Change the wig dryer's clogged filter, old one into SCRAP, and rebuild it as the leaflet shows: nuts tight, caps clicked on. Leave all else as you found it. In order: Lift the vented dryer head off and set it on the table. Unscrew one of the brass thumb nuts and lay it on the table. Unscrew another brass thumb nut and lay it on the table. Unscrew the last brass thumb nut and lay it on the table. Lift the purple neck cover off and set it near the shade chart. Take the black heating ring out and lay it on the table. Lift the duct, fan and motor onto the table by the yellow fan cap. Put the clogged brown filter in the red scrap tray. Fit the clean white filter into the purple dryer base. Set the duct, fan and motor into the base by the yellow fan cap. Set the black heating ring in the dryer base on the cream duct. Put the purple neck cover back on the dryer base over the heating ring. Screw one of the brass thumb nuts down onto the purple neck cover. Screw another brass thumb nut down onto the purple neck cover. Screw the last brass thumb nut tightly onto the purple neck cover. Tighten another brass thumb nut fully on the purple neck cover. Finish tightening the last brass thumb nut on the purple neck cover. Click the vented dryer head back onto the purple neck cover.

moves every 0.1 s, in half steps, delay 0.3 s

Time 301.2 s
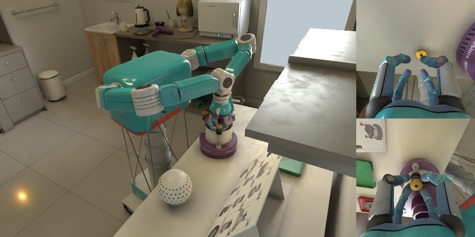C533 R531652465500600500438500579032t500477623i524500623m500522623r477500623e465600435 L547683530500600500532500405032t500522623i523500623m500477623r478500623e584606588

R497498501500382500500
R499496504500380500500
R499496502501380498500
R500498500501382498500
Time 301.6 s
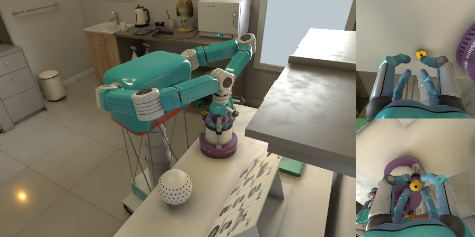C533 R531652465500600500400500502032t500477623i523500623m500523623r478500623e466604435 L547683530500600500532500405032t500522623i523500623m500477623r478500623e584606588

R497498501499382497500
R497496501501380498500
R497498501501382498500
R499498502501382498500
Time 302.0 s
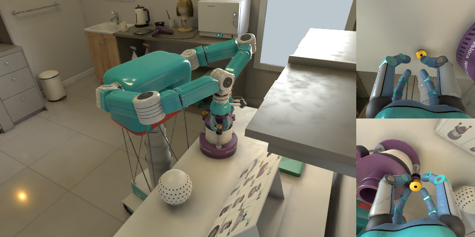C533 R531652465500600500435500424032t500477623i523500623m500523623r477500623e466607434 L547683530500600500532500405032t500522623i523500623m500477623r478500623e584606588

R499498502498382499500
R499498502498382499500
R497496501501380498500
R497496501501382498500
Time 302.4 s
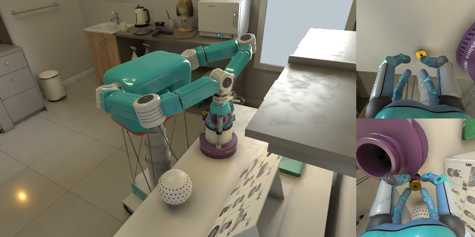C533 R531652465500600500518500402032t500477623i523500623m500523623r477500623e466609434 L547683530500600500532500405032t500522623i523500623m500477623r478500623e584606588

R498498499501382498500
R499498502500380500500
R499498502500390500500
R499496502500432500500
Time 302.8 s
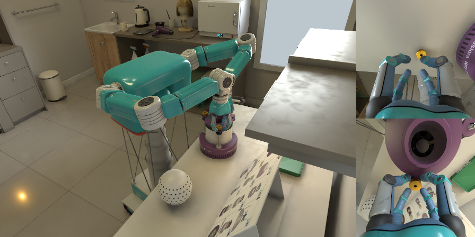C533 R531652466501600500588499452032t500477623i523500623m500523623r477500623e466611433 L547683530500600500532500405032t500522623i523500623m500477623r478500623e584606588

R497496501500476500500
hold
hold
Rt500505500i496500500m500496500r504500500
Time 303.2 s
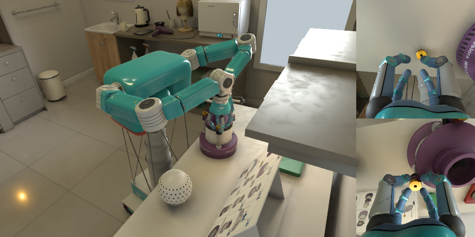C533 R531652465500600500599500514032t500477623i522500623m500523623r477500623e467612434 L547683530500600500532500405032t500522623i523500623m500477623r478500623e584606588

R499498502498504499500i495500500m500495500r505500500
R499498502498510499500t500506500i495500500m500495500r505500500
R499496502500516500500t500506500i495500500m500495500r505500500
R499496502500530500500t500501500i494500500m500495500r505500500
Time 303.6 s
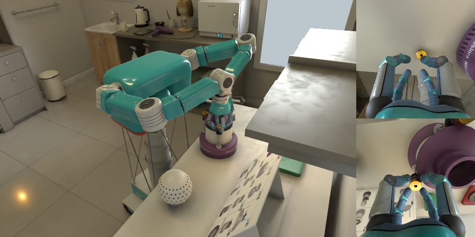C533 R531652465500600500599500513026t500481623i520500623m500520623r480500623e467612434 L547683530500600500532500405032t500522623i523500623m500477623r478500623e584606588

R499498502500548500500t500502499i498500499m500498499r502500499
R499498502500576500500t500508496i491500495m500492496r508500496
R499498502500602500500t500513494i484500491m500485492r515500492e494488498
R499496502500616500500t500516492i479500489m500480489r520500489
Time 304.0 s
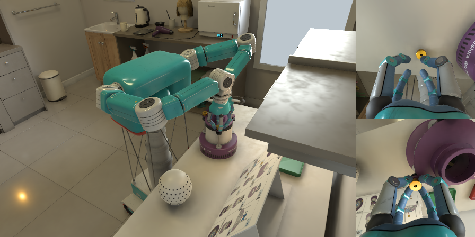C533 R531652466500600500600500490022t500482624i518500624m500517624r483500624e467612434 L547683530500600500532500405032t500522623i523500623m500477623r478500623e584606588

R499496502499620502500i480500489
R499496502499620502500
R499496502500618500500
R499496502500618500500
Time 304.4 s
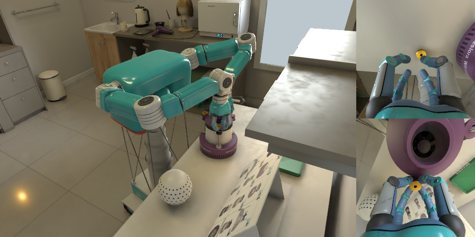C533 R531652466500600500561500420019t500484623i516500623m500516623r484500623e466609434 L547683530500600500532500405032t500522623i523500623m500477623r478500623e584606588

R499496502499618502500
R499496502499618502500
R499496502500620500500
R501496503500620500500
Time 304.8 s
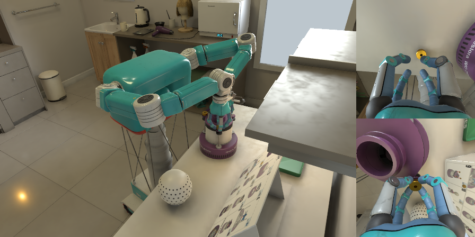C533 R531652465500600500477500403019t500484623i516500623m500516623r484500623e466608434 L547683530500600500532500405032t500522623i523500623m500477623r478500623e584606588

R501496503499620502500e500482506
R501496503499618502500
R501496503499620502500
R501494503500618500500
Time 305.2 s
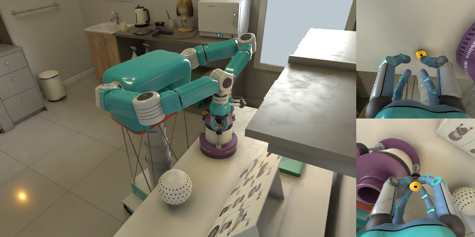C533 R531652465500600500410500456019t500484623i516500623m500516623r484500623e466605434 L547683529500600500532500405032t500522623i523500623m500477623r478500623e584606588

R501494503500618500500
R501496503499618502500
R501496503499620502500
R501494503500620500500
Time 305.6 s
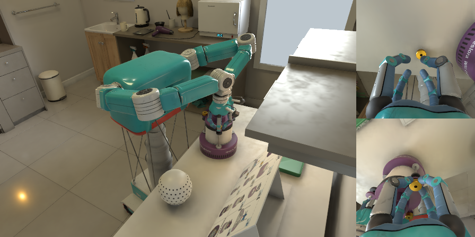C533 R531652465500600500409500542019t500484623i516500623m500516623r484500623e465602435 L547683530500600500532500405032t500522623i523500623m500477623r478500623e584606588

R501494503500618500500
R501494503500620500500
R501494503500618500500
R501494503500620500500
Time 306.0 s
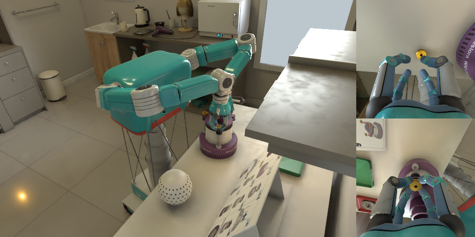C533 R530653465499600500476500597019t500484623i516500623m500516623r484500623e465598436 L547683530500600500532500405032t500522623i523500623m500477623r478500623e584606588

R501494503500610500500
R501494503500570500500
R501494503500526500500
hold
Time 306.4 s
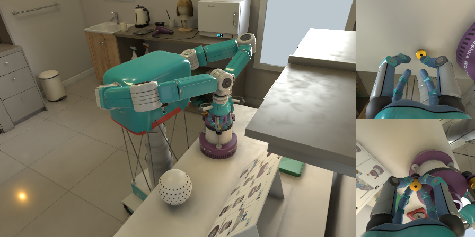C533 R530653465500600500558500582019t500484623i516500623m500516623r484500623e464595437 L547683530500600500532500405032t500522623i523500623m500477623r478500623e584606588

hold
R499498502500500500500
hold
R499496502
hold
Rt500512493i484500491m500484491r516500491
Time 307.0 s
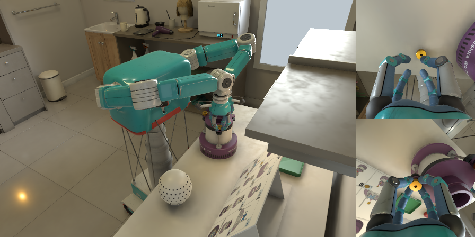C533 R530653465500600500567500574019t500484623i516500623m500516623r484500623e464594437 L547683530500600500532500405032t500522623i523500623m500477623r478500623e584606588

Rt500505498i493500497m500493497r507500497
R501494503501498498500t500499500i501500500m500501500r499500500
R501478503t500498500i502500500m500502500r498500500
R501456503t500498500i502500500m500503500r497500500 L500498500
R497436501500494500500t500497500i503500500m500504500r496500500 L503504488
R494430500500486500500t500496500i504500500m500505500r496500500 L503512475
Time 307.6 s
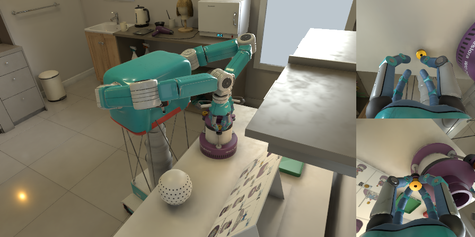C533 R531651465500600500566500575023t500481624i519500624m500517623r482500623e464594437 L547683530500600500532500405032t500522623i523500623m500477623r478500623e584606588

R490444494500462500500r497500500 L503524477
R485466490500432500500r498500500 L502532490
R477486487500406500500 L501530498
R474498483500392500500 L498524499
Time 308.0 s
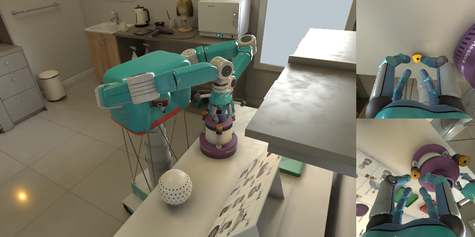C533 R530638465500600500555500583031t500478624i522500623m500522623r479500623e462589439 L548686526500600501532500405032t500522623i523500623m500477623r478500623e584609584

R474504483501386498500 L497512501
R474506483499386497500 L499504502
R474506483499386497500 L499498502
R472504483500386500500
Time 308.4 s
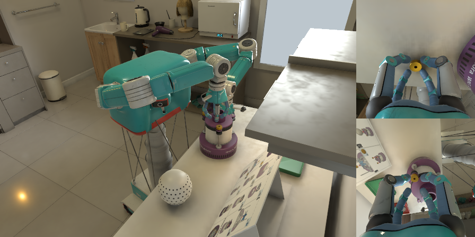C533 R525637461500600501482499598032t500477624i523500623m500523623r478500623e459592434 L548692525500600500532500405032t500522623i523500623m500477623r478500623e585612583

R474504483500384500500
R474504483501386498500
R474506483501386498500
R473506481498386499500
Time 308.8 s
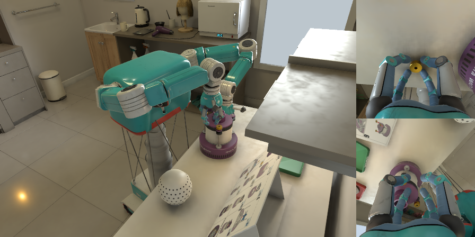C533 R520639457499600500414499551032t500477624i523500623m500523623r478500623e455597429 L548692525500600500532500405032t500522623i523500623m500477623r478500623e585612583

R474504483498384499500
R474504483501386498500
R474504483501386498500e476512484
R474504483501386498500e471498486
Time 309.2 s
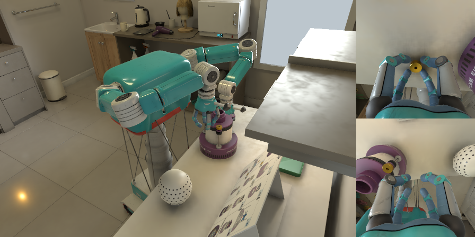C533 R515641453500600499406499467032t500477624i523500623m500523623r478500623e450602424 L548692525500600500532500405032t500522623i523500623m500477623r478500623e585612583

R475504486500384500500e470496488
R474504483498384499500
R472504483501384498500
R474504483501384498500
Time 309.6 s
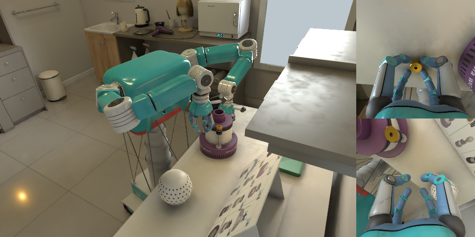C533 R509642450500600500462500407032t500477624i523500623m500523623r478500623e444603421 L548692525500600500532500405032t500522623i523500623m500477623r478500623e585612583

R474504483498384499500e471496491
R476504484498388499500e471490493
R479502487500404500500
R483504489500426500500
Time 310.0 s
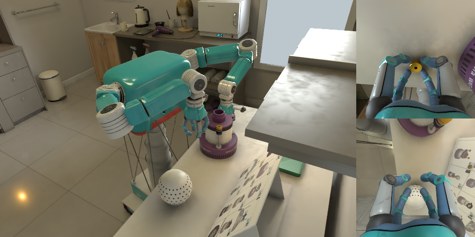C533 R504644445500600500546499411032t500477624i523500623m500523623r478500623e438605418 L548692525500600500532500405032t500522623i523500623m500477623r478500623e585612583

R490500494500456500500
hold
R499496502500498500500
hold
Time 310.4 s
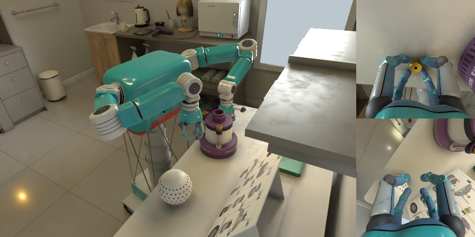C533 R501645443500600500586500449032t500477624i523500623m500523623r478500623e435607416 L548692525500600500532500405032t500522623i523500623m500477623r478500623e585612583

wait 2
Lt500495500i496500500m500504500r505500500
L498496499500498500500
Lt500495500i496500500m500504500r506500500
Lt500495500i496500500m500504500r506500500
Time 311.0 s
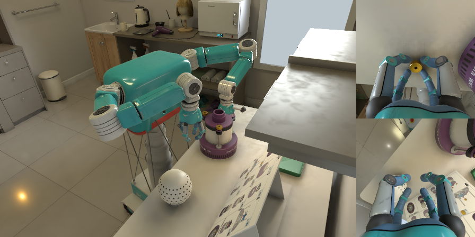C533 R501645443500600500587500450032t500477624i523500623m500523623r478500623e435607416 L548692525500600500532500405031t500522623i523500623m500477623r478500623e585612583

Lt500495499i496500500m500505500r506500499
Lt500499500i499500500m500501500r502500499
Lt500494497i492500496m500508496r509500495
L499494502t500489494i485500492m500515492r516500491
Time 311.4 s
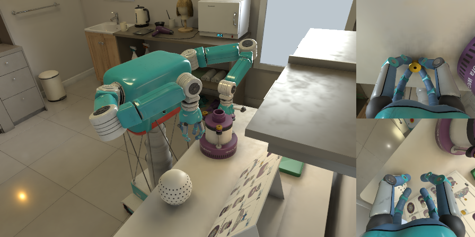C533 R501645443500600500587500450032t500477624i523500623m500523623r478500623e435607416 L548691525500600500533500406022t500517624i519500623m500481623r483500624e585612582

L499480502t500486492i481500489m500520489r521500488
L497460501i482500490r520500489
L499436497500496500500t500489494i485500493m500516492r517500491
L498416493500490500500t500491496i488500495m500513494r514500494
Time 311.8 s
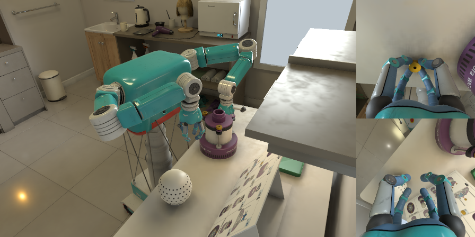C533 R501645443500600500587500450032t500477624i523500623m500523623r478500623e435607416 L548691525500600500533500406020t500515623i517500622m500482623r484500623e584611583

L500402485500478500500e487444506
L500400474500462500500r514500493e483444493
L498408456500438500500t500489495i486500493m500515493r516500492e482450476
L498418441499418502500t500488493i484500491m500517491r518500490e479458460
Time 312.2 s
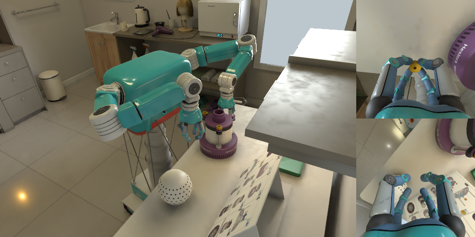C533 R501645443500600500587500450032t500477624i523500623m500523623r478500623e435607416 L548676524500600500538500408020t500515623i517500622m500482623r484500623e583602585

L499422431499404502500t500487493i482500490m500519490r520500489e475460449
R497498501 L500426429500398500500e470458445
L500430429500396500500i483500491e466458446
L500434429500398500500e462462444
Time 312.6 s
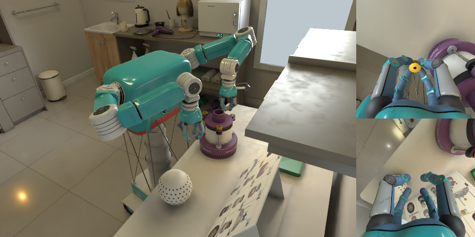C533 R501645443500600500587500450032t500477624i523500623m500523623r478500623e435607416 L548657513500600500579500438019t500515623i517500622m500483623r485500623e578592577

L500444435500410500500e464470449
L500460446500424500500e469478458
L500484461498442499500t500491496i488500495m500513494r514500493e478488468
L500506474498460499500
